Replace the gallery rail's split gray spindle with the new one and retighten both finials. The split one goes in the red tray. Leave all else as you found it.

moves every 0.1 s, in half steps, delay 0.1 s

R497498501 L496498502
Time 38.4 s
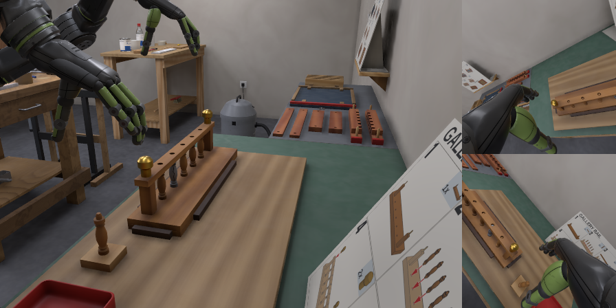C521 R453544384499600500600501508096t515488623i521606624m504606625r487607622l472604602e390541335 L464524483499600500400499492096t515512623i521394624m504394625r487393622l472396602e392515526

B504503494
B513510480
R502498505 L502500504 B524519462
B533526449
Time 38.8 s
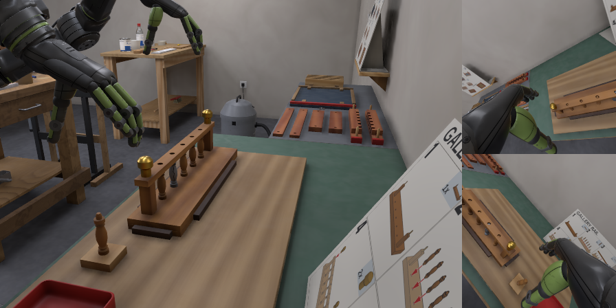C521 R453544381500600500600500504096t515488623i521606624m504606625r487607622l472604602e389541336 L468523479500600500400500497096t515512623i521394624m504394625r487393622l472396602e397515526

B537528444
B535526447
B527520459
B515511477
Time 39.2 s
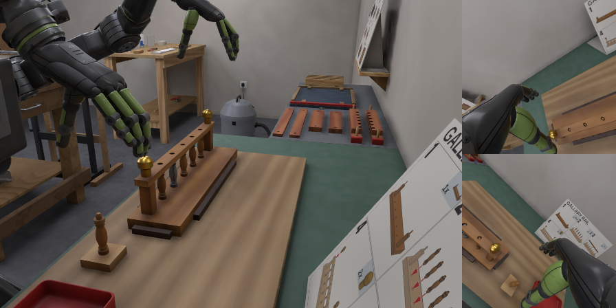C521 R458544375499600499599501488096t515488623i521606624m504606625r487607622l472604602e386541338 L489525469498600500401498513096t515512623i521394624m504394625r487393622l472396602e423515525

hold
hold
hold
hold
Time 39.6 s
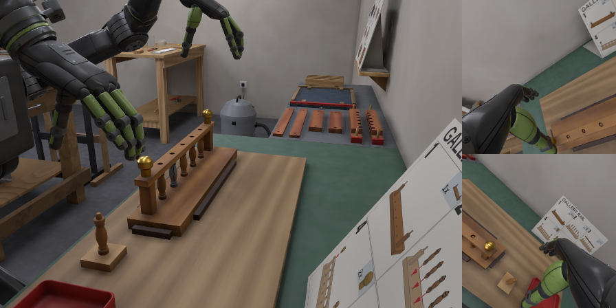C521 R456544372500600500599500485096t515488623i521606624m504606625r487607622l472604602e384541338 L489523465500600500401500515096t515512623i521394624m504394625r487393622l472396602e430514524

hold
hold
hold
hold
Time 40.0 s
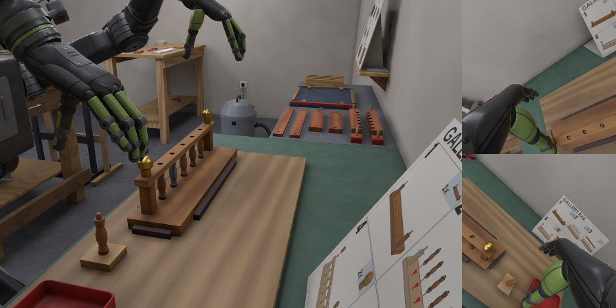C521 R457544372499600500599501486096t515488623i521606624m504606625r487607622l472604602e385541339 L491524466499600500401499515096t515512623i521394624m504394625r487393622l472396602e430515523

hold
hold
hold
Li501500500r500508501l500501501
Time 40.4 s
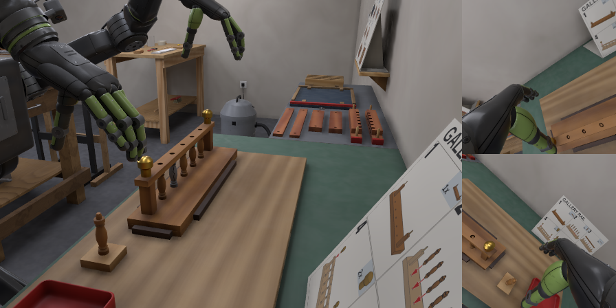C521 R457544372499600500599501485096t515488623i521606624m504606625r487607622l472604602e384541338 L490524465499600500401499515096t515512623i521394624m504394625r487393622l472396602e430515524

Li502500500m501500500r500538496l502520507
Lm502500500r502563471l505552499
Li502500500r502555450l507563472
Lr502529451l505543452
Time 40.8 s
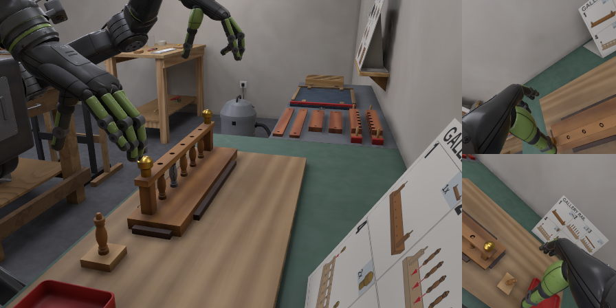C521 R457544372499600500599501486096t515488623i521606624m504606625r487607622l472604602e384541339 L490524465499600500401499515096t515512623i523395624m505394625r488445607l475432608e430515524

Lr501506472
Ll500500481
Lr501499497
Lr500500498l501500498
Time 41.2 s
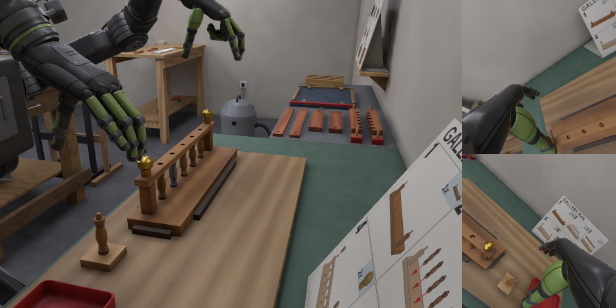C521 R457544372499600500599501486096t515488623i521606624m504606625r487607622l472604602e384541339 L490524465499600500401499515096t515512623i524395624m506394625r490460567l478461561e430515524

Ri501500500r500492501l500499501
Ri502500500m501500500r500462496l502480507 Lr500500499
Rm502500500r502437471l505448498
Ri502500500m502500500r502445450l507437472
Rr502472451l505457452
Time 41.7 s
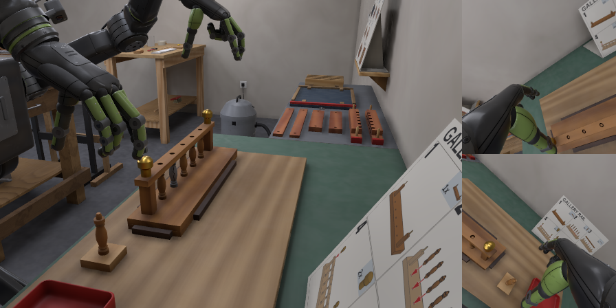C521 R457544372499600500599501486096t515488623i523605624m505606625r488554607l475568608e384541338 L490524465499600500401499515096t515512623i524395624m506394625r490460566l479461560e430515524

Rr501494471l503484462
Rl500501482
Rr500501497l500501495
R500498504500504500500t500511501i500485501m500488500r500501498l500501496 L498500503500504500500t500489501i500515501m500512500
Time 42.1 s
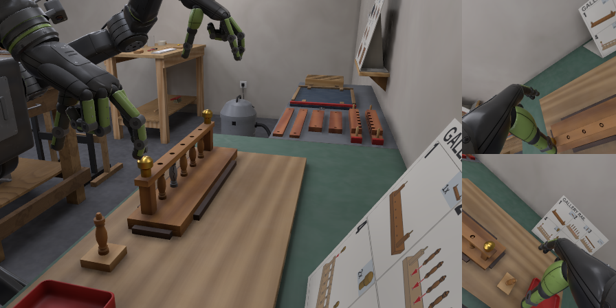C521 R457544372499600500599501486096t515488623i524605624m506606625r490540567l479539562e384541338 L490524465499600500401499515096t515512623i524395624m506394625r490460566l479461560e430515524

R500500509500512500500t500512501 L496504507500512500500t500488501
R501500514500520500500t500513501i500487500m500488500 L496510511500520500500t500487501i500513500m500512500
R503500520500528500500t500512500i500490500m500488500e512478511 L496516516500528500500t500488500i500510500m500512500
R503500523498534499500t500513500i500488500m500488500e508470509 L496518516498534499500t500487500i500512500m500512500
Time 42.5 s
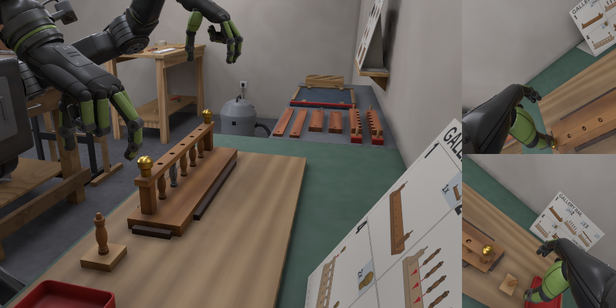C521 R457545374499600500597501474076t515501624i524590625m506594625r490541566l478539559e386540340 L490525467499600501403499526076t515499624i524410625m506407625r490460566l479461560e430517526

R502500522498536499500t500512500i500488500m500488500e513466514 L495518518500538500500t500488500i500512500m500512500
R503502523500536500500t500511500i500490500m500488500e512460516 L495516518500538500500t500489500i500510500m500512500
R504504521500536500500t500509500i500495500m500495500e513454521 L496520516500538500500t500491500i500505500m500505500
R503500520500536500500t500503500i500497500m500495500e514454524 L496518516500536500500t500497500i500503500m500505500
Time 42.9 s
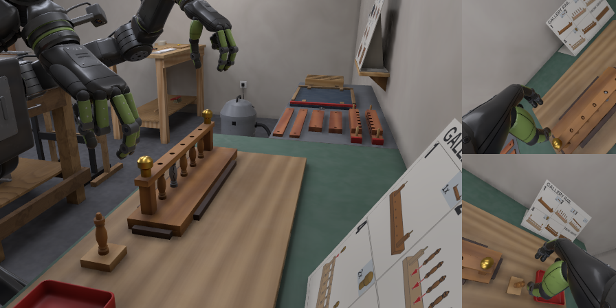C521 R458546378499600500586501449047t515515624i524576626m506578625r490541566l478539559e388532342 L489530470500600501415499552047t515485624i524424626m506422625r490460566l479461560e431522533

R502500522500536500500t500503500m500497500e516456528 L494518515499536502500t500497500m500503500
R503502523500536500500t500502499i500497499m500496499e515456529 L494518515497538501500t500498499i500503499m500503499l500500499
R504502521500536500500t501513498i499493499m500493498r500500498l501500498e516456532 L496518516498538499500t501487498i499507499m500507498r500500498l500500498
R504502521500538500500t500501500i500501500m501500500r500500501l501500500e516456537 L495520518500536500500t500499500i500499500m501500500r499500500l500500499
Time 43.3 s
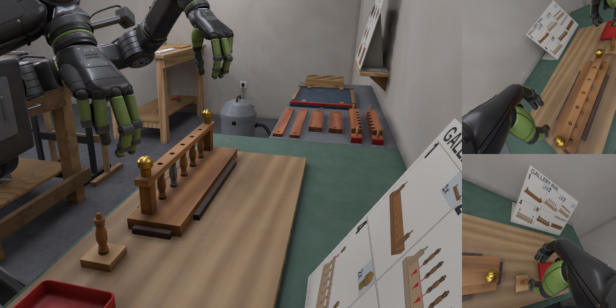C521 R460546383499600500569500427039t515520624i524573625m506574625r490541566l478539559e391523348 L488534473500600500433500574039t515480624i524427625m506426625r490460566l479461560e431527537

R502502522500538500500m500501501r500500501e517458539 L494518515500536500500r500500501l500500501
R502502522500536500500m500503501l500500501e515458543 L494518515500536500500t499506501m500497501r500500501l500500501
R504500521500536500500i500501500e514456545 L494518515500538500500i500499500
R503500520500536500500e514460547 L494520515500538500500
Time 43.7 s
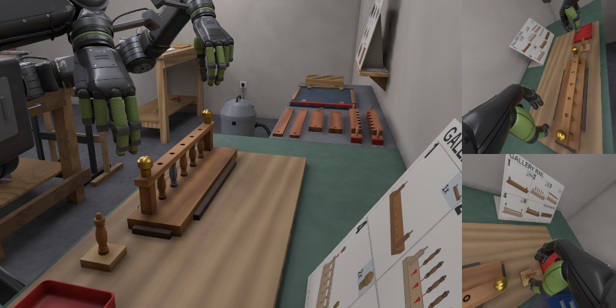C521 R461547387499600500545500411039t515520624i524574625m506574625r490541566l479539559e394513356 L488539476500600500457500590039t515480624i524426625m506426625r490460566l479461560e432532538

R503502520500536500500t500499500e513462551 L495518513500536500500
R503502520500536500500e513464554 L495520513500536500500
R504500521500536500500e514468556 L494518515500538500500
R503502520500536500500e515472559 L494516515500538500500
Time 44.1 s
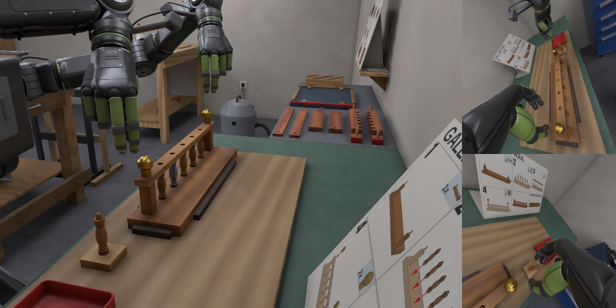C521 R462548392499600500518500402040t515519624i524574625m506574625r490541566l479539559e397504367 L487544480500600500484500599040t515480624i524426625m506426625r490460566l479461560e433534537

R503504520500536500500e514476561 L494518515502536501500
R503502520500536500500e514480561 L493518512503536499500
R503502520500536500500e519494555 L493518512500536500500
R503502520500536500500 L494520510500530500500
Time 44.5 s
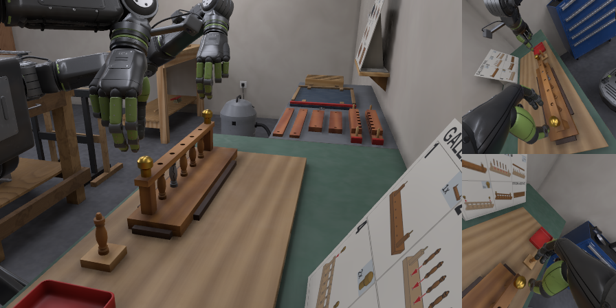C521 R463549396500600500490500400040t515519624i524574625m506574625r490541566l479539559e400498380 L486548483500600500512500599040t515481624i524426625m506426625r490460566l479461560e434535534

R504502518500536500500 L496522507500522500500
R502504517500536500500e521510549 L495516504500512500500
R502504517500536500500e514500561
R500504516500530500500e512502553
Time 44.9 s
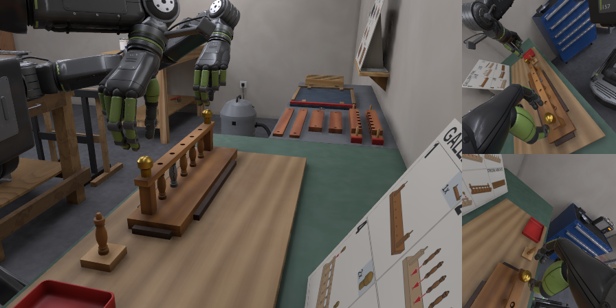C521 R464550400499600500463500407040t515519624i524574625m506574625r490541566l479539559e404500390 L486552484500600499526501596040t515481624i524426625m506426625r490460566l479461560e435536532

R500508512499520497500e510508531 L497498501
R500512504500510500500e507510516
hold
R497500498500500500500
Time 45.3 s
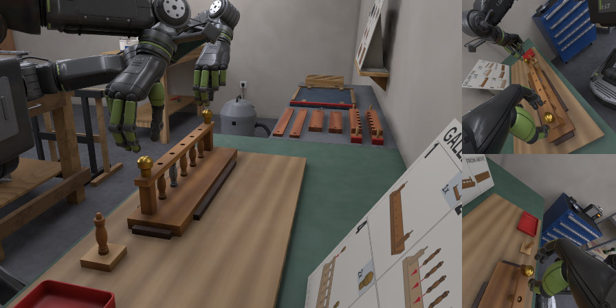C521 R465552403500600500451500413040t515519624i524574625m506574625r490541566l479539559e406501398 L486552485500600499526501597040t515481624i524426625m506426625r490460566l479461560e434537532

L497498498500502500500
R497498498
hold
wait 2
L497496498
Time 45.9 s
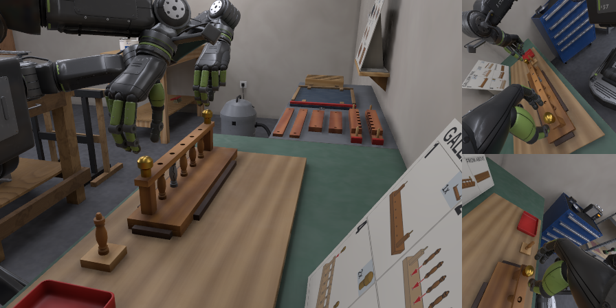C521 R465552403500600500451500413040t515519624i524574625m506574625r490541566l479539559e406501398 L486552484500600499527501596040t515481624i524426625m506426625r490460566l479461560e435536531

R495498497 L495494497
hold
R497496498
L496498500
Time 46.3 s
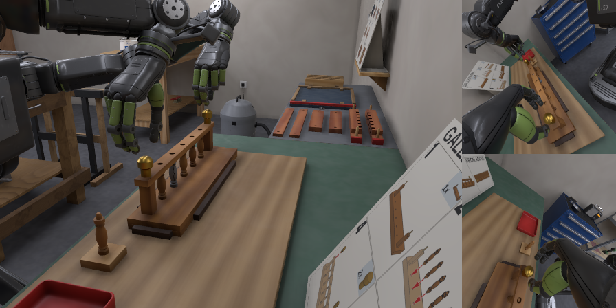C521 R464552402500600500451500413040t515519624i524574625m506574625r490541566l479539559e406500397 L486552484500600499527501596040t515481624i524426625m506426625r490460566l479461560e435536531

hold
R498500499t500501500 L497500498t500499500
R499510497t501509499i500496500m500496499r500500499l500500499 L498510499t501492499i500503500m500503499r500500499l500500499
R500520496t500501500i500500501m500499500r500499500l501500500 L499522502t500499500i500500501m501500500r500499500l501500500
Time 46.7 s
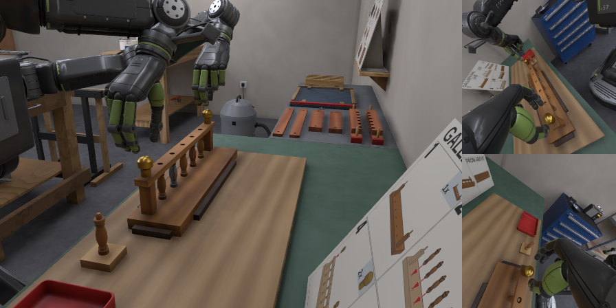C521 R465552402500600500451500413039t515520624i524574625m506574625r490541566l479539559e406500398 L486552484500600499527501596039t515480624i524426625m506426625r490460566l479461560e435536532

R500526496t501512498i500494499m500494499r500500499l500500499e510518490 L499528502t501490498i500505499m500505499r500500499l500500499
R499528497t499497501i500501500m500500501r500500501l500500501e512522484 L498528499t500503501i500501500m500500501r500500501l500500501
R497526498i500500499 L497526498
R497522498i500502501 L497520498t499505501
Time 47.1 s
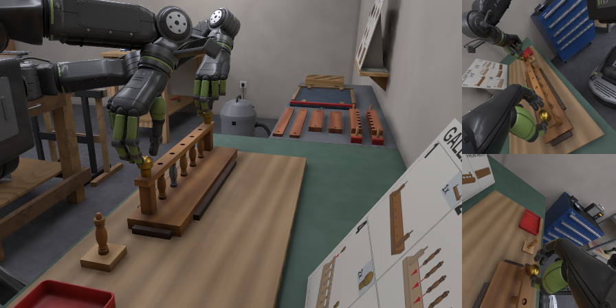C521 R465559402500600500451499413030t515526624i524571625m506570625r490540566l478539559e408503395 L486559485500600499527501596031t516475624i524429625m506429625r490460566l478461559e435541534

Rt500497500 L497510498i500499500
Rm500501500 Ll501500500
hold
Rt500506500i500493500m500494500 L497498501t500494500i500505500m500506500
Rt500505500m500494500
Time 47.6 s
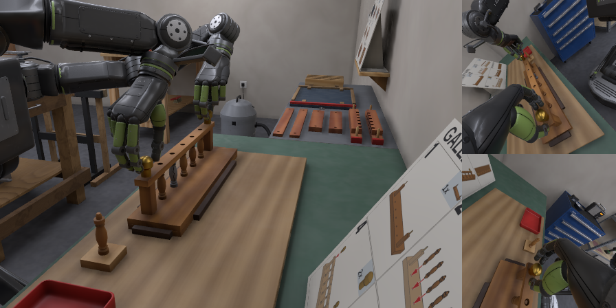C521 R465561402500600500451499413036t515521624i524572626m506572626r490540566l478539560e408504394 L486561484500600499527501596036t515478624i524428625m506428626r490460567l479461560e434543535

R498500499t500505500i500493500m500494500 Lm500506500
Rt500505500m500495500 Lt500495500i500505500m500505500
Rt500504499i500496499m500497499r500500499 Lt500495499i500502500m500503499r500500499l500500499
Rt501517495i499490497m500492496r500500497l501500498 Lt502481494i499509498m500510496r500500497l500500498
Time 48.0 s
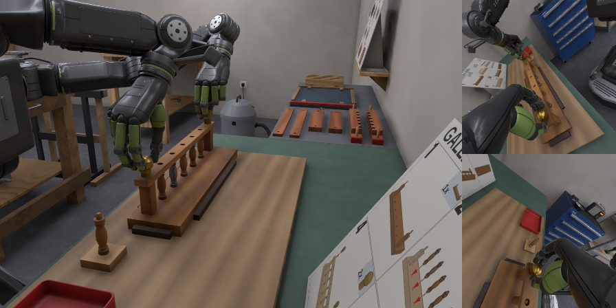C521 R465561402500600500451500413023t515527625i524565626m506566626r490540566l478539560e408505394 L486561485500600499527501596024t515472625i524433625m506433626r490460567l479461560e434543535

R497498498500498500500t503528489i498485494m499487493 L498498499501498498500t502476491i498511496m499512494l500500497
R497498498500488500500i498486495m499487494r500500497l501500497 L497498498501488498500t502479492i499509497r500500497
R497496498500474500500t503523492i498488496m500488496r500500497l501500497 L497496498500472500500t501479493i499510497m499513495r500500497l501499497
R497496498500444500500t502517494i498491497m500491497r500500497 L498496499500442500500m500512496r500500497
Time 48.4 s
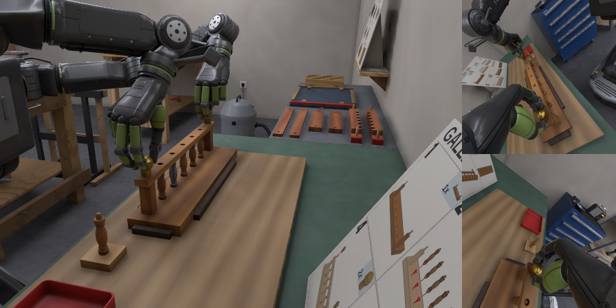C521 R465561402500600499455499411018t515530624i524562625m505564624r490540564l479539558e408504394 L486561485500600500523500597019t516469624i524436625m505435625r490460564l479461557e434544536

R497496498501416498500t500516495m501492497r500500497l501500498 L498496499500414500500i498510497r500500497l501499498e473518572
R497496498501402498500t500514496i498493498m500494498r500500497l500500498e462482425 L498496499500402500500r500500497l500500498
R497496498500396500500t499514496l500500498 L498496499498398499500
R499496497500396500500r500501497l500500498 L498496499498396499500t502478492i498512496m500513495r500499497l500500498
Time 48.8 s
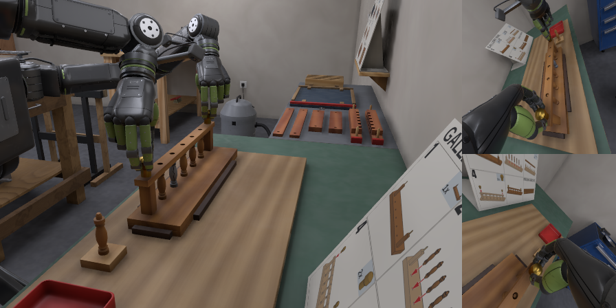C521 R465561402500600500510500400019t517529624i524562625m506563625r490540560l479539555e401499383 L486561485499600500467499594018t515469624i524436625m506435625r490460560l479460555e429547549

R498496496500396500500t499514496i499493498l500501498 L500496500500394500500t501480493i498510497m500511496l500499498
R498496496500394500500 L500496500500392500500t501482494
R498496496501392498500t498514496r500501499l500501499e451532408 L500496500501392498500i498509497m500510496r499499499l500499498
R498496496501396498500r500501499l500501499 L500496500500394500500t500483494r499499499
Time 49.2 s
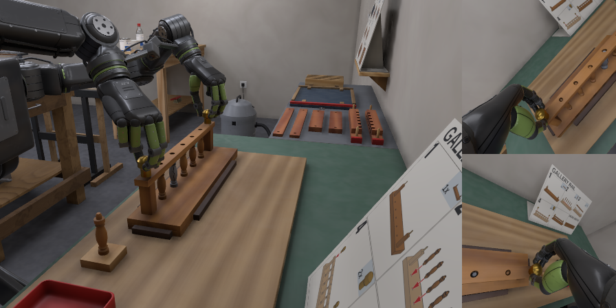C521 R465561402499600500579500438019t517529624i524562625m506563625r490541557l479540552e391501364 L485561484499600500409500542018t516469624i524436625m506435625r490459557l479459552e427544553

R498496496501400498500 L499496502500396500500l500499499
R499496497500404500500 L499496502500402500500t500483495i498508498m500509497r500499499e522458437
R499496497500408500500t497513496r499501499l500501499 L499496502500406500500e512430438
R500494496501422498500e503562467 L498496503500420500500r500498499e507432444
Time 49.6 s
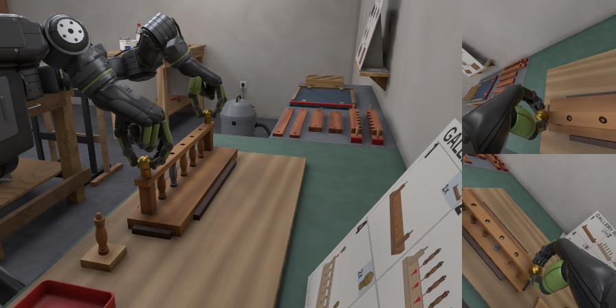C521 R465561402499600499599501511019t517529624i524563625m506563625r490542557l478541552e383511348 L486561484500600500406500466019t515470624i524436625m506435625r490458556l478458551e432538542

R500494496501446498500 L497496505500446500500t501481494e502454460
R499496497503476499500t499507499i499496499m500497499 L497496505500476500500t500489497i499505499m500505498r500499500e496468482
R498496499502506501500t500501500i500499500m500499500l500499500 L497496505500504500500t500499500i500501500m500501500r500501500e491474504
R499496497502536501500t500498500i500502500m500502500r501500500 L497496505500534500500t500502500i500498500m500498500e488486530
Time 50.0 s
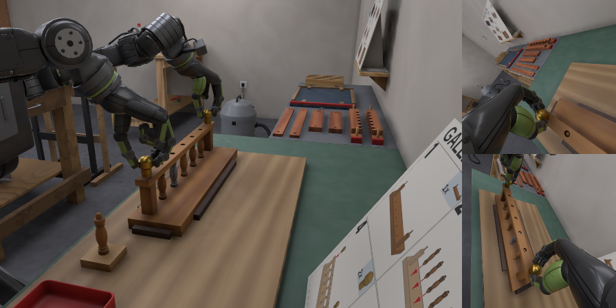C521 R465561402500600500586500551019t516529624i524563625m506564625r490542556l478542551e384520344 L486561484500600500428500430019t515470624i524436625m506436625r490457556l478458551e432526534

R500498500499566502500t500496500i500503500m500503500 L498498503500566500500t500503500i500496500m500495500r500501500
R499498502499586502500t500495499i499503499m500504499 L496500502499588502500t499503500i500495500m500495500
R498498503500594500500t500496500 L497500501499598502500t499502500i500497500
R499498502500598500500t500499500 L498500499500602500500r500500501
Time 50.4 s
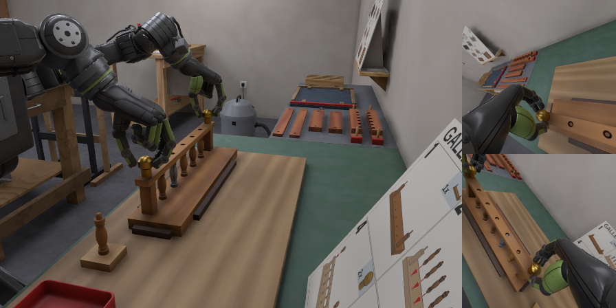C521 R465561401500600500598500518025t516526624i525567626m506566625r491542556l478541551e384513347 L486561484500600500409500458025t516474625i524434625m506433625r490458556l478458551e428526544

R500500500502602501500i500502500m500501500r499500503l501500501 L498500499500604500500r500502503l500501501
R500500500500604500500t499500500r499499504l501499505 L498498499498606499500t500501500i500499500r500502506l501502505
R499498502499604502500r500498507l501499504e550468590 L498498499498606499500r500501505l500502504
R497500501499602502500r500499504l501497504 L498498499498604499500r500500503l501502506
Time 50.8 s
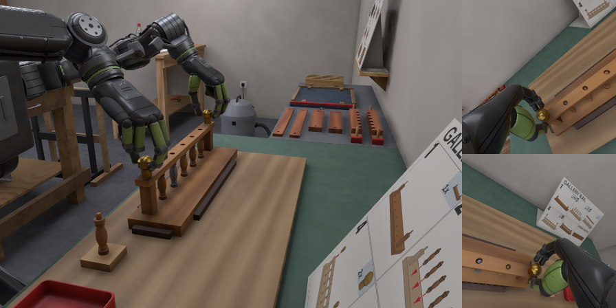C521 R465561401500600500579500438030t516524624i524569625m506569625r490542558l478541552e392504361 L486561485499600501409499541029t515475625i524431625m506430626r490460559l478459552e424533556

R497500501499600502500r500500504l501498503 L498498499497602501500r500500502
R498500499502600501500r500500502 L498498496497600501500r500501503l501500504
R498500499502600501500t500504500i500496500m500496500r500499504l500501503 L498498496498600499500t500494500i500505500m500506500r500500504l500500502
R497500498501600503500 L498496496498600499500e536494424
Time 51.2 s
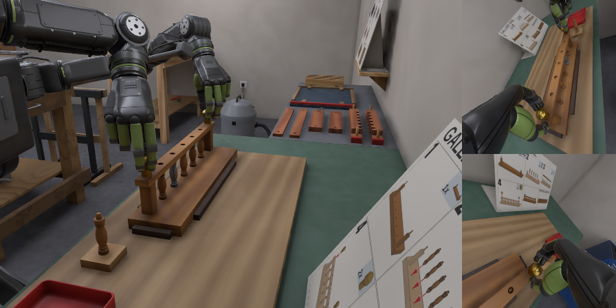C521 R465561402501600500514500401030t515524624i524569625m506569625r490541564l479538557e402503379 L486561485499600501463499593030t515476625i524430625m506430626r490460563l479461558e427539553

R496500500499582502500i500496500m500496500r500500502e533524560 L495496497500584500500i500505500
R496498500500554500500t500503500i500497500m500497500l500500501e516510544 L497496498501554498500t500496499i500501500m500502499
R496496500t500508498i499497499m500497499r500500499 L496496500t501486496i499505498m500505497r500500498l500499498
R496498500500492500500t503527491i498488496m500487495r500500497l500500498 L496496500501492498500t502478492i498509497m500509495r500500497l501500497
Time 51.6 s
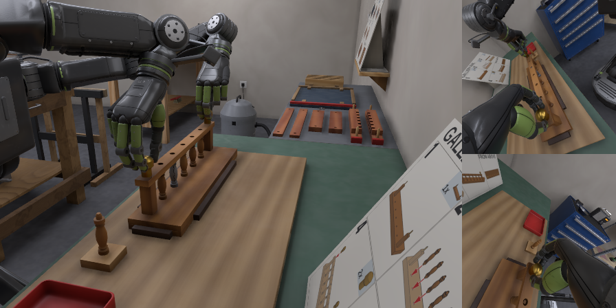C521 R465561402500600500455500411023t515527624i524565625m506566625r490540566l479539559e409507391 L486561484500600500522500597022t515472625i524434626m506435626r490460566l479461559e433538539

R497498498500460500500t505542479i497479492m499480490l501500497e485480487 L496496500500460500500t502480493m500509496l501499497
R497498498500426500500t505543477i497479491m499479489r500500497 L497496501500426500500t502479492i499510497m500510496r500500497l501499498
R497496498500406500500t505541478i497478491m499479489r500500497l501501497 L497496498500406500500t502477491i499511496m500512495r500500497l501500498
R498496496500400500500t504537482i497480492m501482491r500500497 L497496498498400499500t502477491i498512496l500500498
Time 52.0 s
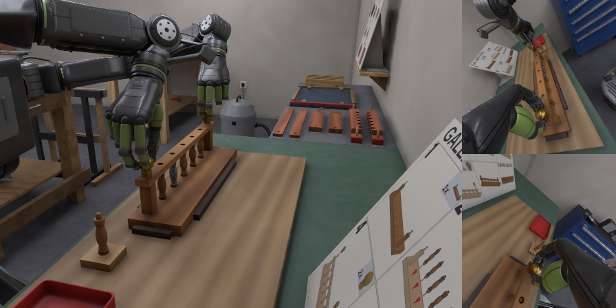C521 R465561402500600500481500402017t516531623i524563625m504563624r490540563l479539557e405502387 L486561485500600500495500600019t515468624i524434625m506435625r490460563l479460556e430539547

R498496496501400498500t502531486i497484494m503486494r500500497l500500498 L498494499499400497500r500500497l500500498e468478548
R498496495501400498500t501526490i496487496m505492497r500500497l500500498e452494422 L499494497501400498500t503477491m499513495l500500498
R500496496500400500500t499519494i496490497m502494498l500500498 L499496497498400499500
R501498498500398500500t498512496i497493498m501497499r500501497l500501498 L501496498498398499500t503478491m499512495r500499497l500499498
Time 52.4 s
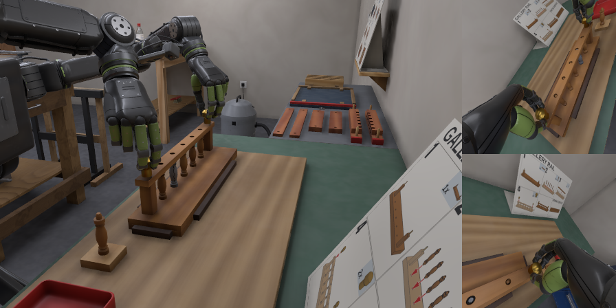C521 R465561402500600500554500416017t517530624i525564625m505561624r490540560l479540554e395499371 L485561484499600501428499569019t515468624i524435625m506435625r490460560l479460554e423535557

R501498498501396498500t497507498i498495499m501499500l500501498 L501494498500396500500
R498498499501396498500t497505499i499496499m501499500e458544421 L501494498500396500500t502479492i499511497m500510496
R498498499501400498500t498507498i499494498m501497499r499501499l500501499 L500496500498400499500t502477492r499499499l500499499
R498498499501404498500t499513496i499492498m501495498r499502499 L499494502501404498500
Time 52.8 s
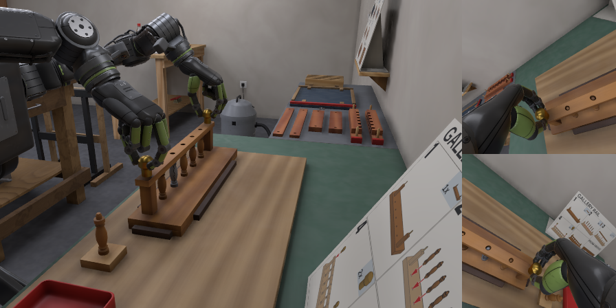C521 R465561402499600499597501478020t516529624i524564625m505563625r491541557l479541552e386506354 L485562484499600500400499499018t515469624i524435625m505436625r491459557l479459552e426529551

R498496499501408498500t500516495i498491497m500493497 L499494502502406501500e522464421
R498496499501426498500t500519494i498490497m500492497e504558472 L499494502500424500500t502478492r500498499e511454433
R498496499501452498500t501520493i498488496m500491496 L499494502500450500500t502480493i498509497m501508497e502462453
R498496499500474500500t501521493 L498494503500474500500t502481493i498508497
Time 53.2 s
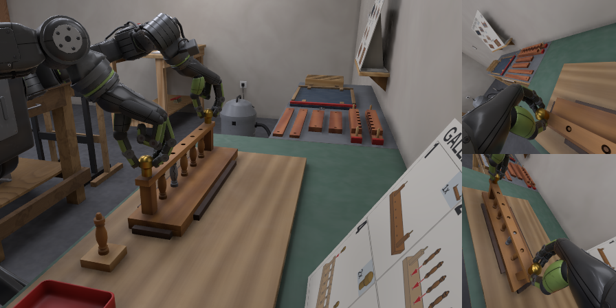C521 R465561402500600499591500542019t515530624i524564625m506563625r490542556l478542551e383518344 L486561484500600500422500437018t515469624i524435625m505436625r490458556l478458551e430521536

Rm500490496 Lt502482494i498508498m500507497
Rt500520494 Lt502483494i498507498
R497498501
Rt500517495i497489497m500492497
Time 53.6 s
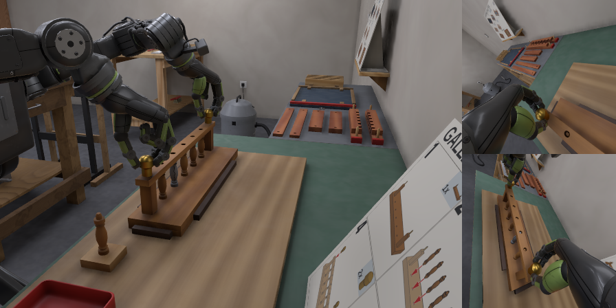C521 R465561401500600499585500553018t515530624i525564625m506563625r490543556l478542551e384520343 L486561484500600500430500429019t515470624i524435625m506436625r490457556l478458551e430519533

R497496501502506501500t500508498i499495499m500496499 L498496503500506500500t501492498i499504499m500503499
R497496501502516501500t500500499i500501500m500501500 L499494502500516500500t500501500i501500500m500499500
R499496502500538500500t500498500i500502500m500502500 L500494500500538500500t500502500i500498500m500497500e489494528
R499496502499564502500t500496500i500504500m500504500 L500494500500566500500t499504500i500495500m500495500
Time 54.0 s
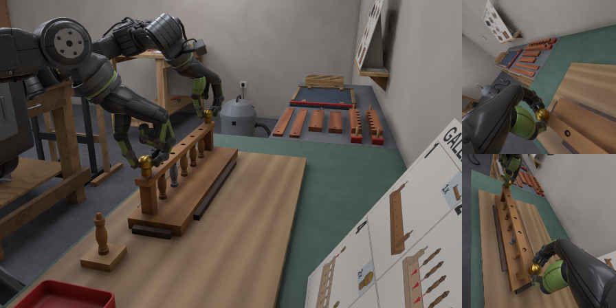C521 R465561402500600500588500548020t515529624i525565626m506564625r490543556l478542551e384520343 L486561484500600500426500432020t516471624i524435625m505436625r490457556l478458551e429519534

R498496503500584500500t500497500i500504500m500504500 L496498502502584501500i500496500
R498498503500594500500 L498500503500594500500t500502500i500498500m500498500
R500500504500598500500m500502500r500499502l500499501 L499502502499598502500t500502500r500501502l500501501
R500500504499600502500t501499500i499500500r500497503l501497503e541450574 L497500501499600502500m501499500r500502506l500501503e478534559
